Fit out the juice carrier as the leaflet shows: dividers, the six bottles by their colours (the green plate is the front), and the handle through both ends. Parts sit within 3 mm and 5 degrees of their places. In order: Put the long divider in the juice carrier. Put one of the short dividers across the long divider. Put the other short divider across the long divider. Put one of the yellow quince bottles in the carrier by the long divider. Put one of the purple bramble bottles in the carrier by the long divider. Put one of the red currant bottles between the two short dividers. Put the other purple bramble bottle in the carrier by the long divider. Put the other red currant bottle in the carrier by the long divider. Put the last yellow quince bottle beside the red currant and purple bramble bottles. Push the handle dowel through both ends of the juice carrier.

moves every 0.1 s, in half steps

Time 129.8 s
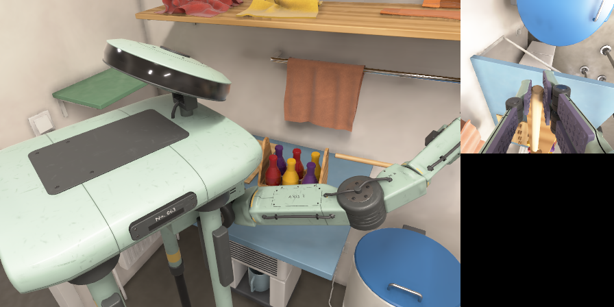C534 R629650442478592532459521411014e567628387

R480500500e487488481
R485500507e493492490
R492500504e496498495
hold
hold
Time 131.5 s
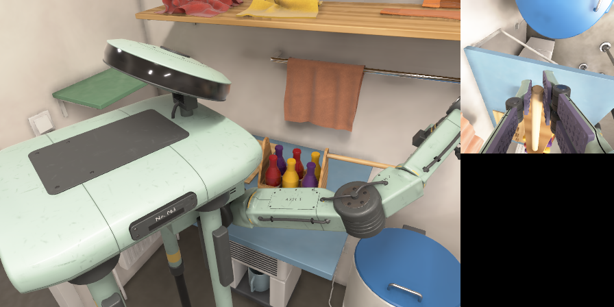C534 R622650444477592532460521411014e564627381

hold
R488500506
R473500513e489494485
R455500521
R441498526
R435498532
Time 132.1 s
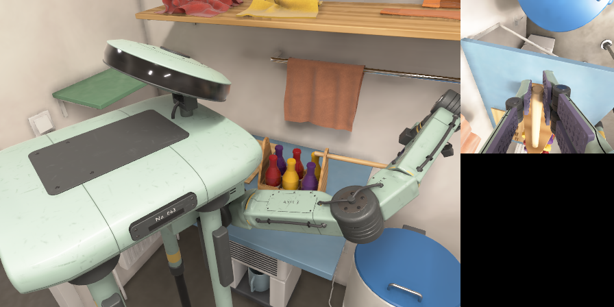C534 R613650448477592532460521411014e561627377

R433500530e483496475
R433500530e482492477
R435498532e486494482
R435500532e488496486
R435500532e488498486
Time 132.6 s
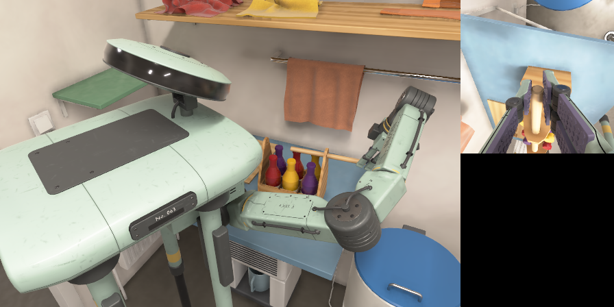C534 R596650456477592532460521411014e556625371

R435498532e490496490
R435498532e490490493
R444498526
R459498519
R471500513
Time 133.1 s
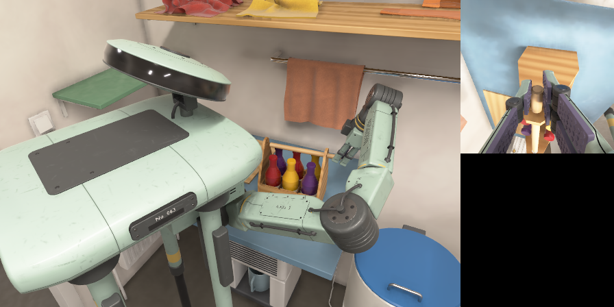C534 R580650464477592532460521411014e554624369

R483500510
R488500506
R492500504
hold
hold
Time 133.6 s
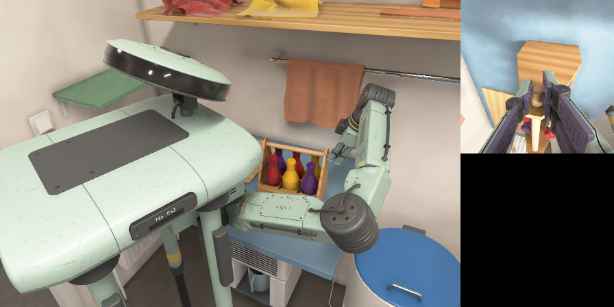C534 R576650466477592532460521411014e554624369

R500500500500500500510
hold
hold
hold
R501500498
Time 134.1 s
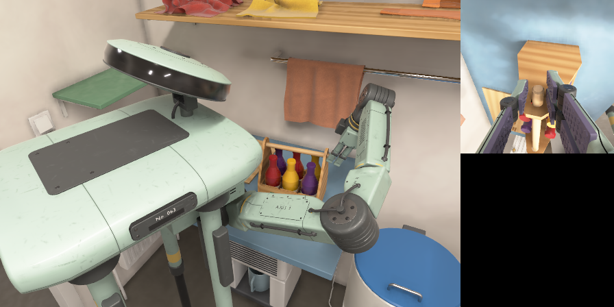C534 R576650466477592532460521411024e554624369

R509500494
R520500490e500498500
R529500487e500496503
R534500488
R528498498
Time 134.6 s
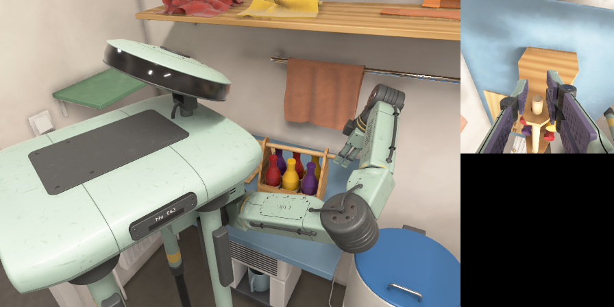C534 R582650463477592532460521411024e555624369

R522498511
R509498519
R497498520
R491498516
R487500511
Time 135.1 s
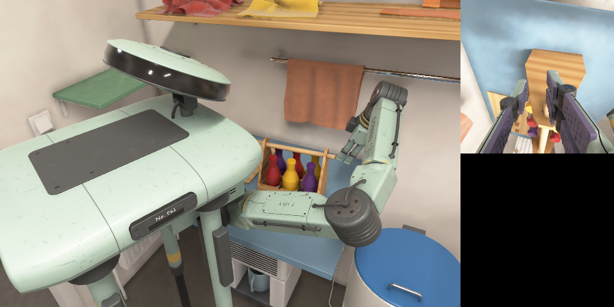C534 R584650467476592532460521411024e557624373

R487500508e497496498
R486500505e495494496
R490500503e497496498
R495500504
hold
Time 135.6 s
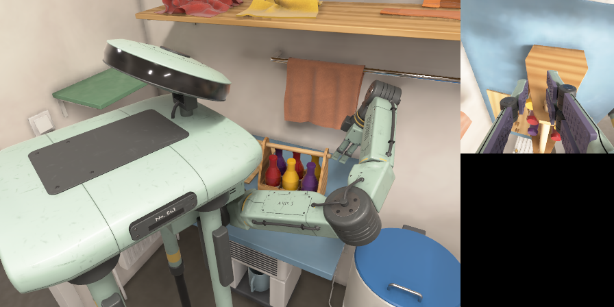C534 R581650469477592532460521411024e557623373

hold
hold
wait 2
R500502500
hold
hold
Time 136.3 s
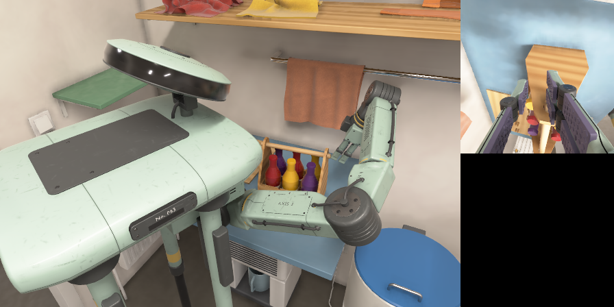C534 R581650469477592532460521411024e557623373

hold
R509500494
R520500490500500500540
R539498481498502496540e500498503
R556496474496502492540e499492504
R572492466494502488540e500488507
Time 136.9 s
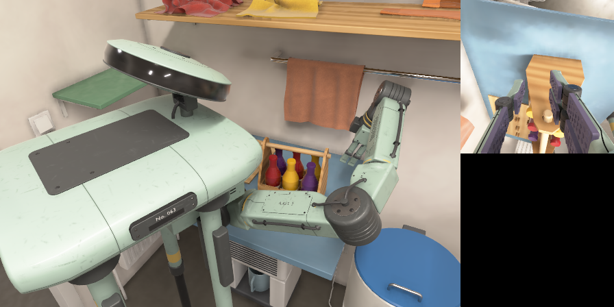C534 R589649465479593531460521411037e557623373

R580490462492504484540e500484510
R580486462493504482535e500486510
R572484466493504485500e500488510
R553486475497502490500e503488512
R533490485
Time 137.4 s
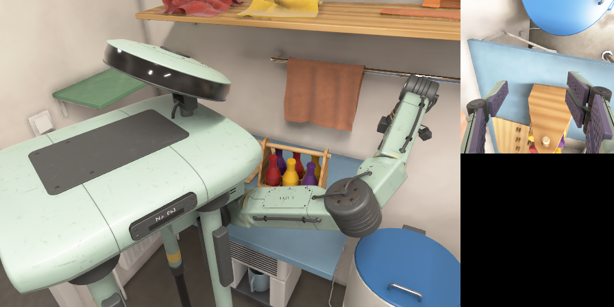C534 R608646456491596526460521411080e557620376

R519494491498500496500
R511498495
R504498498
hold
hold
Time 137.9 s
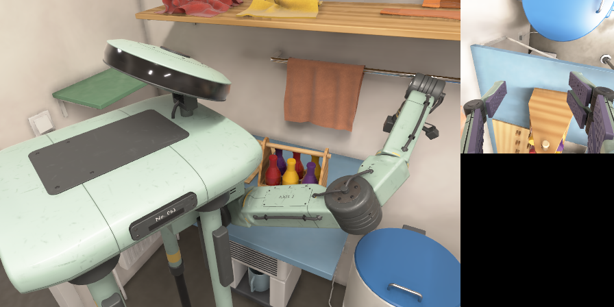C534 R610645455493596526460521411080e558619377

hold
hold
hold
hold
hold
